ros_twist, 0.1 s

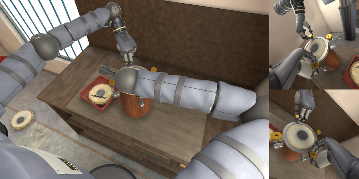R 468 -64 293, 0 1 -100, 100 -8 0, 19, tips 13 29 124, 24 62 125, 6 64 126, -11 43 56, -22 42 51. L 610 82 294, 0 -1 -100, 56 83 -1, 19, tips 18 -30 124, 23 -63 125, 6 -63 125, -10 -43 56, -22 -42 51. Base. Camera 143 -209 789, 53 29 -80, 43 -90 -4

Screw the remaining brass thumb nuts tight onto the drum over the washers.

right_twist: {linear: {x: -0.002, y: -0.009, z: 0.010}, angular: {x: 0.00, y: -0.01, z: -0.08}}
right_gripper: {position: 0.003}
right_thumb: {thumb_x: 0.018, thumb_y: 0.000, thumb_z: 0.000}
right_index: {index_x: 0.000, index_y: 0.000, index_z: 0.000}
right_middle: {middle_x: 0.000, middle_y: 0.000, middle_z: 0.000}
right_ring: {ring_x: 0.000, ring_y: 0.000, ring_z: 0.000}
right_little: {little_x: 0.000, little_y: 0.000, little_z: 0.000}
left_twist: {linear: {x: -0.007, y: -0.004, z: 0.000}, angular: {x: 0.00, y: 0.00, z: 0.00}}
left_gripper: {position: 0.004}
left_thumb: {thumb_x: 0.000, thumb_y: 0.000, thumb_z: 0.000}
left_index: {index_x: 0.000, index_y: 0.000, index_z: 0.000}
left_middle: {middle_x: 0.000, middle_y: 0.000, middle_z: 0.000}
left_ring: {ring_x: 0.000, ring_y: 0.000, ring_z: 0.000}
left_little: {little_x: 0.000, little_y: 0.000, little_z: 0.000}
cmd_vel: {linear: {x: 0.000, y: 0.000}, angular: {z: 0.00}}
